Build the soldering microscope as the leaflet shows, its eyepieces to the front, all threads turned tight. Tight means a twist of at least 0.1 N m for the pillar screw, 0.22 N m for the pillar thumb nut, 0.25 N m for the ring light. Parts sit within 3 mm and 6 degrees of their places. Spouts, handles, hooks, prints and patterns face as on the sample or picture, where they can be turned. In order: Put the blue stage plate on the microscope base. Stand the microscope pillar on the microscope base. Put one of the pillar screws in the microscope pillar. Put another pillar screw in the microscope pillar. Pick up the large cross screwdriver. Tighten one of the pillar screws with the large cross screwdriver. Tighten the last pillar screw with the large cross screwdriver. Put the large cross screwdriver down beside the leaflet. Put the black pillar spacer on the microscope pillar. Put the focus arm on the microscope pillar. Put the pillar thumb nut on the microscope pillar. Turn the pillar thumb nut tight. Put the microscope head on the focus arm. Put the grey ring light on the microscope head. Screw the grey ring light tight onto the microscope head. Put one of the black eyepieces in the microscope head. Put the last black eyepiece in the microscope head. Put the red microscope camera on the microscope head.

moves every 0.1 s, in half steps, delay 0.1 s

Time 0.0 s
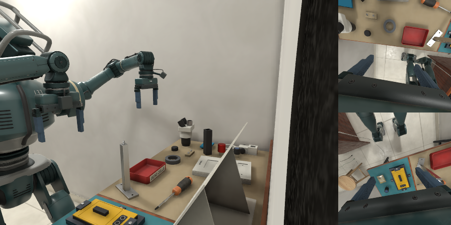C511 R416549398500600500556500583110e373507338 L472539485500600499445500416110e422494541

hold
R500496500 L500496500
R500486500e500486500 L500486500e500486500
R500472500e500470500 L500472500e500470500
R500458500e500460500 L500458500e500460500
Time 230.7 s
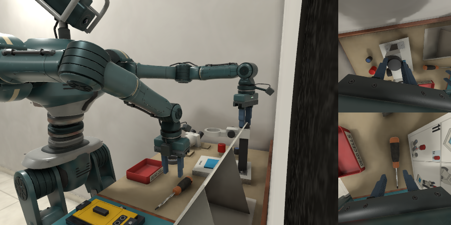C511 R500588409504600506588500452045e456498355 L573555448500600500419500442037e515502496

L500500502500606502500
L500500502500606502500e498494500
L500500502500604502500
L500500502500604502500
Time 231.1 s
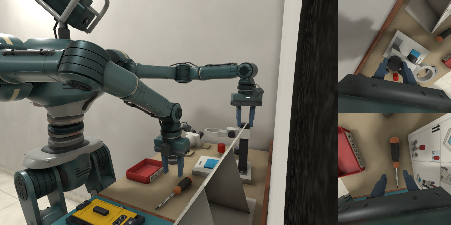C511 R500588409504600506588500452045e456498355 L573555448500600500401500517037e515502496

L500500502500606502500
L500500502500608502500
L498502500500608500500e500494502
L498502500500610500500
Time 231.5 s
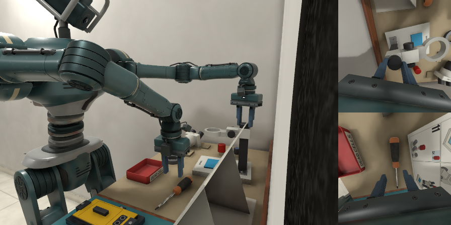C511 R500588409504600506588500452045e456498355 L573555449499600499439500579036e515502496

L498500500500606500500
L496500500500570500500
L498500500500530500500
hold
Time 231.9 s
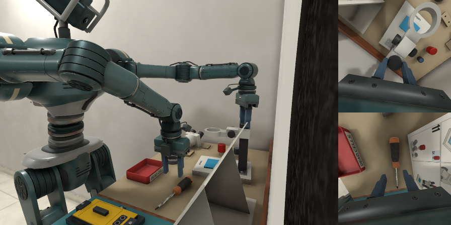C511 R500588409504600506588500452045e456498355 L573555448500600500499500600037e515501496

hold
L500500502500526500500
L500500502500550500500
L500500502500560500500
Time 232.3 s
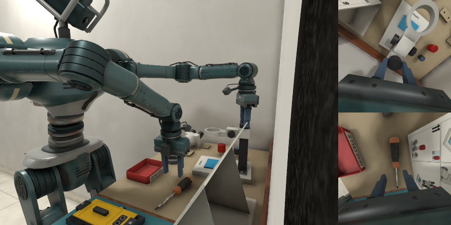C511 R500588409504600506588500452045e456498355 L573555448500600499508501600037e515501496

L500500502500556500500
L500500502500540500500
hold
L498500502
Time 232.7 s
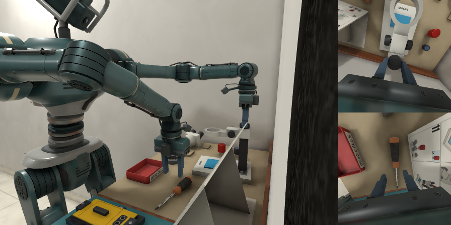C511 R500588409504600506588500452045e456498355 L573555448500600499540501591036e515502496

hold
L498500502500504500514
hold
hold
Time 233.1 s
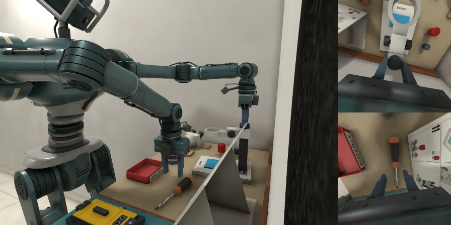C511 R500588409504600506588500452045e456498355 L573555449500600499543501590041e515502496

hold
hold
hold
L500488500
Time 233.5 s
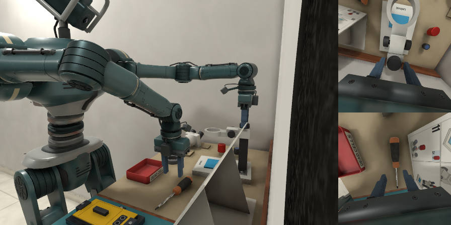C511 R500588409504600506588500452045e456498355 L573555449500600499544501590050e515502496

L500474502500500500540e500480504
L495462512500494500540
L485460529500486500540
L476462547500480502540
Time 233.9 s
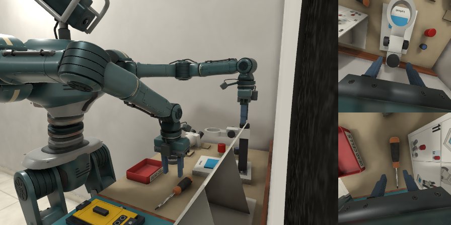C511 R500588409504600506588500452045e456499355 L572549450500600499541501591068e515499498

L471468562500474502538
L471470566498472502500
L471470566498472502500
L475476555500476504500
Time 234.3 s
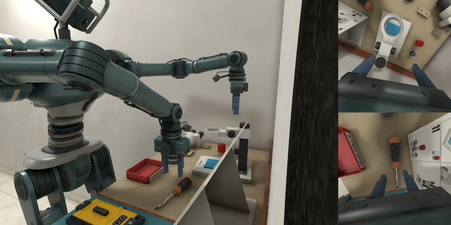C511 R500588409504600506588500452045e456499355 L567542463499600498523502597104e511497511

L480482541500474504500
L489490523502446502500
L496496508502414502500
L500500500502398502500e500496500
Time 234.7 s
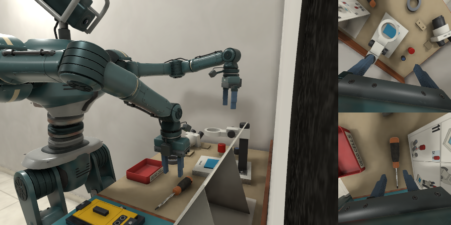C511 R500588409504600506588500452045e456499355 L563538471498600498490501600110e507496520

L500502500502396502500
L500500500504394502500
L500502500504394502500
L502500498502396502500
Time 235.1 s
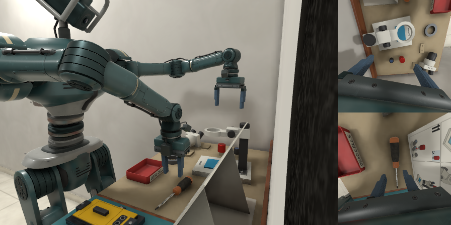C511 R500588409504600506588500452045e456498355 L563539471498600499423499564110e507496520

L500500500502394502500e502498500
L500500500502392502500
L500500500502394500500
L500502500502396502500e500498502
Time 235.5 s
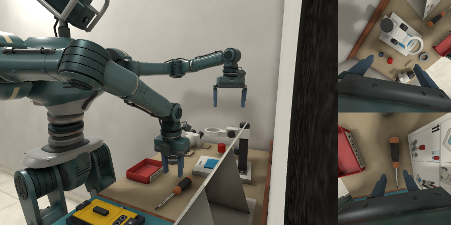C511 R500588409504600506588500452045e456498355 L563539471498600498400498492110e507496520

L500500500502394502500
L500498500502396502500
L496500504504398502500
L487500529502426502500
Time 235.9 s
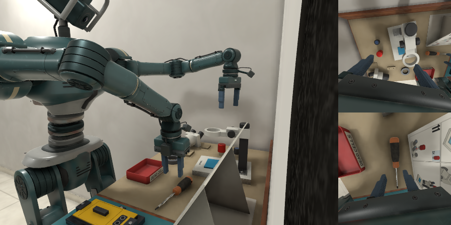C511 R500588409504600506588500452045e456498355 L563539471498600498434497425110e507496520

L475500557500454502500
L464500580500466502500
L460500588500466504500
L458500590500464504500
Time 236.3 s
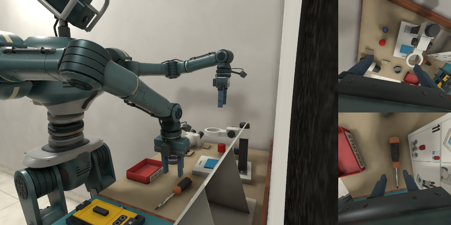C511 R500588409504600506588500452045e456498355 L557539484497600498466497406110e502497529

L458502590500464504500
L460506586500464504500
L462512584500464504500
L464524578500464504500
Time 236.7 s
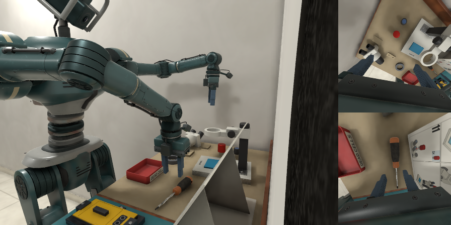C511 R500588409504600506588500452045e456498355 L549540503496600497493497400110e490496543

L468534574500464504500
L469546570502464504500e450502533
L473556561502464504500e457502526
L475568555500464504500e463500522
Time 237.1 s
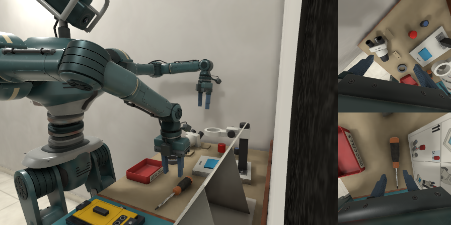C511 R500588409504600506588500452045e456498355 L542548518494600496519497402110e478495551

L479576551500464504500e471498517
L478582549502464504500e479498513
L478584547502464504500e484498509
L480586547502464502500e492498504
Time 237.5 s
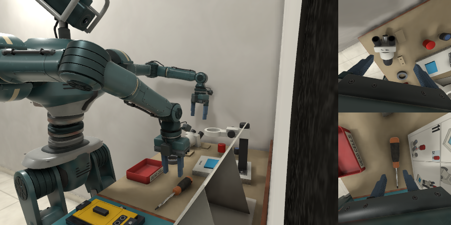C511 R500588409504600506588500452045e456498355 L537565529492600495545499411110e471495555

L482586543502466502500e498502502
L485578529500476502500
L491566514500488502500
L496540504
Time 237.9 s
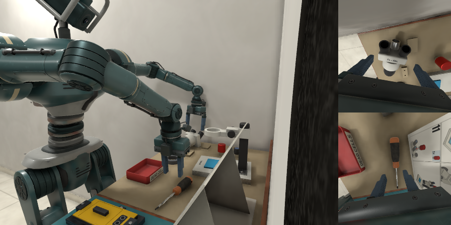C511 R500588409504600506588500452045e456498355 L534582537491599493563500422110e471496555

hold
hold
L500498500
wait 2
L496522500
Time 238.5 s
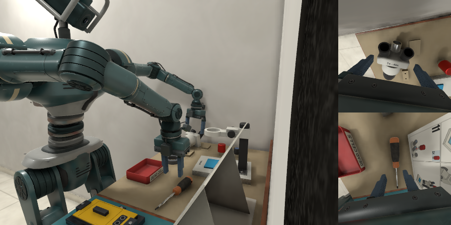C511 R500588409504600506588500452045e456498355 L533586537491599494564501423110e473496554

L490546498500498498500
L492554498
L494546498
L498542498
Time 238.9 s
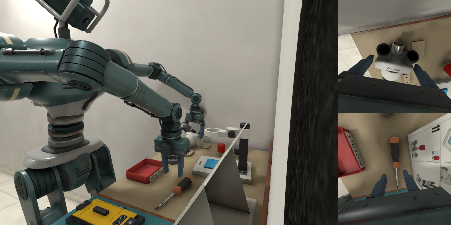C511 R500588409504600506588500452045e456498355 L532593537492599493564500423110e475497553

L498538498
L500522500
hold
L500500500
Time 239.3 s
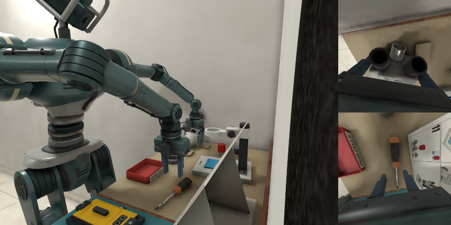C511 R500588409504600506588500452045e456498355 L532601536492599493564500423110e478499551

L500500500500500500460
L500500500500500500460
L500500500500500500460
L498500500500500500460
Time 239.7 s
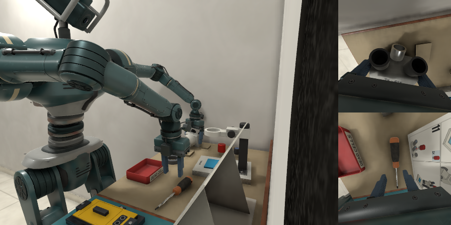C511 R500588409504600506588500452045e456498355 L532601537492599493564500423096e478499551

L498500500500500500490
L500500500500500500490
L500500500500500500490
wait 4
L498470498
L498444494
L491436476498500500500
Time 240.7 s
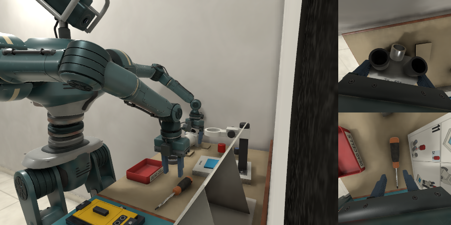C511 R500588409504600506588500452045e456498355 L532599537492599494564500423096e477499552

L480442451
L470456425
L461466408
L457474400
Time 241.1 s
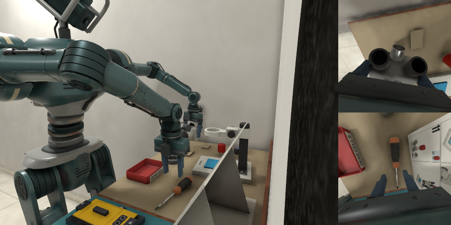C511 R500588409504600506588500452045e456498355 L528588527493600494564500423096e471495555

L457474402
L457472400
L457474402
L464476414
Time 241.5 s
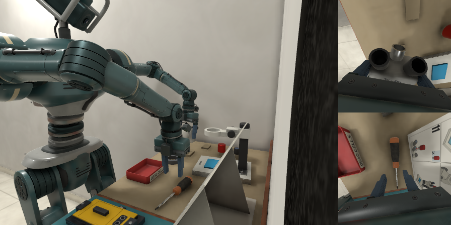C511 R500588409504600506588500452045e456498355 L519583506493600494564500423096e472495554

L470480429
L482486461
L493492486
hold
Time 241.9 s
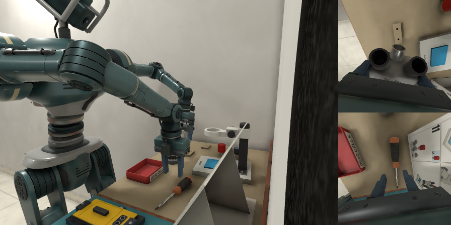C511 R500588409504600506588500452045e456498355 L513580492493600494564500423096e476497552

L500496500498500502500
hold
hold
hold
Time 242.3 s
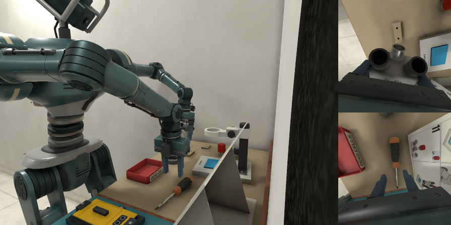C511 R500588409504600506588500452045e456498355 L513580492492599493564500423096e476497552

L498494500498500502500
B500499501
B500497503
B500496504
L500496498 B500495505
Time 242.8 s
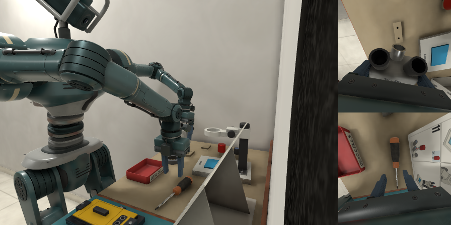C511 R500588409504600506588500452045e456498354 L512580492492599493564500423096e475497552

B499495506
B499494507
B499492508
B500491508
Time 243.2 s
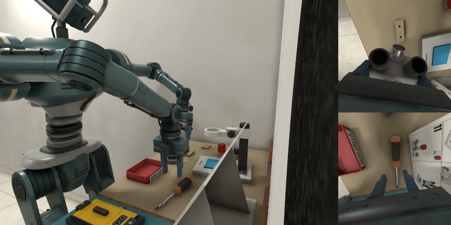C511 R499588409504600506589500454045e456498354 L510580492492599493566500425096e472497552

B500491509
B499491509
B499490510
L498494500 B499490511
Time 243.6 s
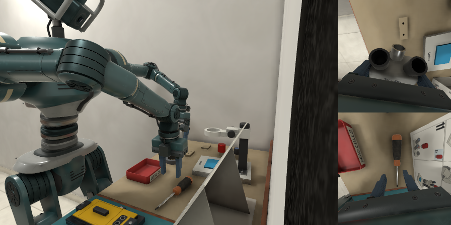C511 R498588408503600507590500456045e456498352 L507580491492599493568500426096e467497550

B500490511
B499489511
B499489511
B499489511
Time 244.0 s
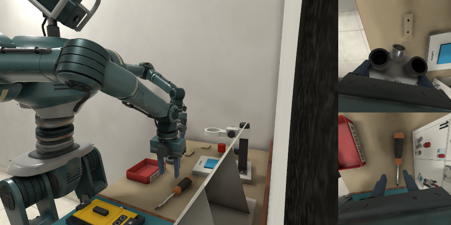C511 R497588408503600507591500459045e457498350 L503580491492599492570500429096e461497548

B500489511
B500490510
B499490510
B499491510
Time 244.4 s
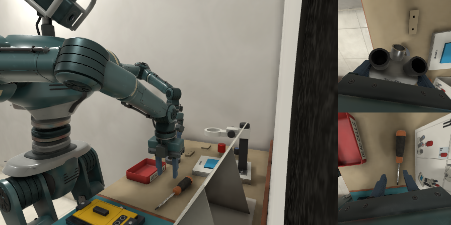C511 R495588407503600507592500462045e457498348 L498580490493599492572500431096e455497546

B499491509
B499492508
B500493507
B500493507
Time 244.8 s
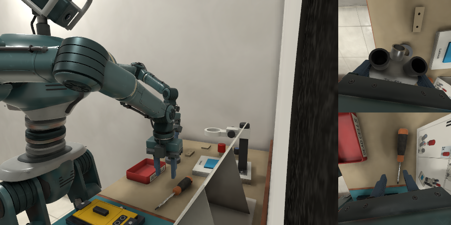C511 R494588406503600507593500464045e457498346 L495580490493599492574500433096e450497545

B500494506
B499495505
B499497504
B500498503
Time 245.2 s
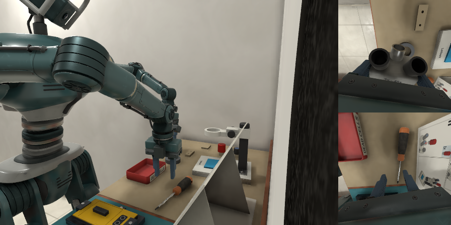C511 R493588406503600507594500466045e458498345 L493580489493599492575500434096e447497543

B500498502
hold
hold
hold
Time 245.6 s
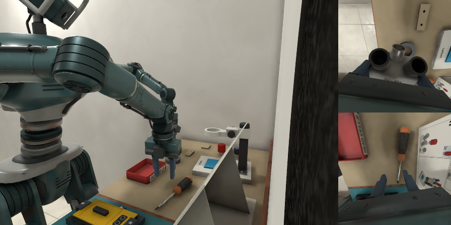C511 R493588405503600507594500467045e458498345 L492580489493599492576500435096e446497543

hold
hold
hold
hold
hold
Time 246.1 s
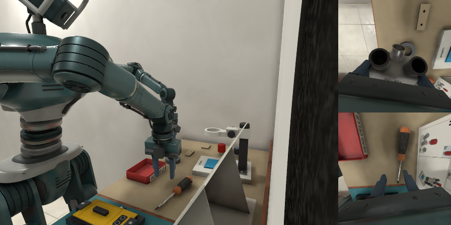C511 R493588406503600507594500467045e458498345 L492580489493599492576500435096e446497543

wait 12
L498472502499508490500
L498450502499516478500
L502438498499520472500
L511440495499520472500
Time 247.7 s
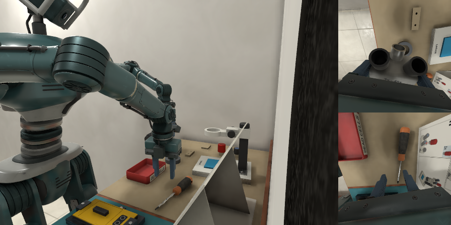C511 R493588406503600507594500467045e458498345 L492574490503600492570492429096e441495544

L523442493501520472500
L533446490503520472500
L544448487503522470500
L550450486503520470500
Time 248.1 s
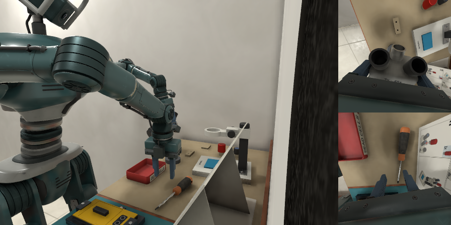C511 R493588406503600507594500467045e458498345 L497563488524597492555480419096e434492546

L550452484505520472500
L553452480505520470500
L555454480507518471500
L556454482507518471500
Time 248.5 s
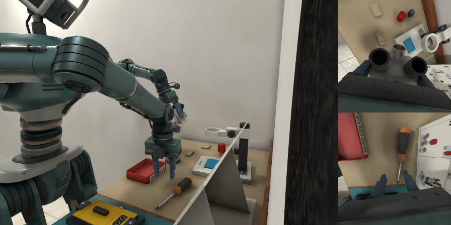C511 R493588406503600507594500467045e458498345 L509553485544590491537473411096e436492546

L556456482509518471500
L556456482509518471500
L557458478509518471500
L557460480512516469500
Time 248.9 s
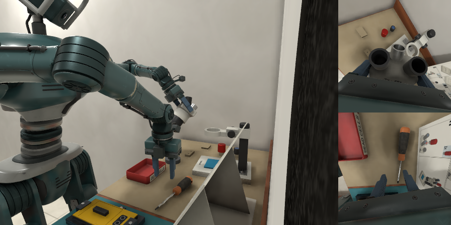C511 R493588406503600507594500467045e458498345 L521545481561579491519474405096e440494545

L557462480514514469500
L559464481513514471500
L561466479515514472500
L561466479516514470500
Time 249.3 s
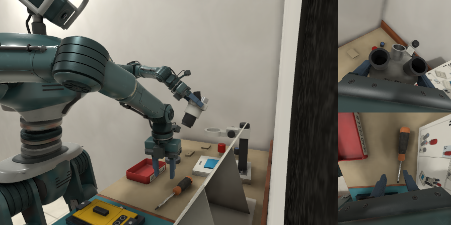C511 R493588406503600507594500467045e458498345 L534537477576564491504482402096e447496543

L559466479516514470500
L557468480515512472500
L550470482513510473500
L538476484510508479500
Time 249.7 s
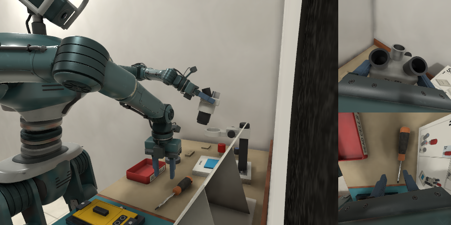C511 R493588406503600507594500467045e458498345 L547531472587548490492494401096e454499539

L519486492505504489500
L504492498502502496500
hold
hold
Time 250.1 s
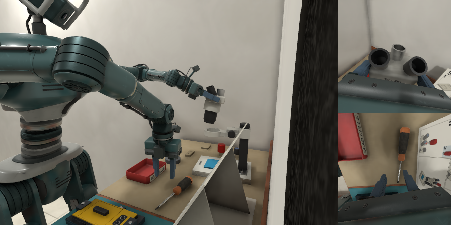C511 R493588406503600507594500467045e458498345 L551529471590542489488499401096e457501538

L498496500500500498500
hold
L497496492500504496500
L494496479497514490500
